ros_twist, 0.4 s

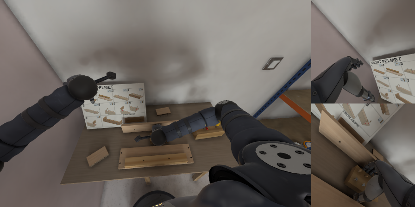R 438 -180 880, -4 -8 -100, 95 -32 -1, 75, tips 15 2 124, 21 91 125, 4 92 126, -13 92 122, -27 91 108. L 621 99 1212, 40 14 -91, -85 -31 -42, 96, tips 15 9 124, 21 -102 125, 4 -102 125, -12 -102 122, -27 -99 105. Base. Camera 124 -33 1553, 63 -28 -72, -41 -91 0

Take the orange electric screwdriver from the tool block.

right_twist: {linear: {x: -0.001, y: -0.002, z: 0.104}, angular: {x: 0.00, y: 0.00, z: 0.00}}
right_gripper: {position: 0.063}
right_thumb: {thumb_x: 0.000, thumb_y: 0.015, thumb_z: 0.000}
right_index: {index_x: 0.000, index_y: -0.014, index_z: 0.000}
right_middle: {middle_x: 0.000, middle_y: -0.017, middle_z: 0.000}
right_ring: {ring_x: 0.000, ring_y: -0.013, ring_z: 0.000}
right_little: {little_x: 0.000, little_y: -0.012, little_z: 0.002}
left_twist: {linear: {x: 0.000, y: 0.000, z: 0.000}, angular: {x: 0.00, y: 0.00, z: 0.00}}
left_gripper: {position: 0.096}
left_thumb: {thumb_x: 0.000, thumb_y: 0.000, thumb_z: 0.000}
left_index: {index_x: 0.000, index_y: 0.000, index_z: 0.000}
left_middle: {middle_x: 0.000, middle_y: 0.000, middle_z: 0.000}
left_ring: {ring_x: 0.000, ring_y: 0.000, ring_z: 0.000}
left_little: {little_x: 0.000, little_y: 0.000, little_z: 0.000}
cmd_vel: {linear: {x: 0.000, y: 0.000}, angular: {z: 0.000}}
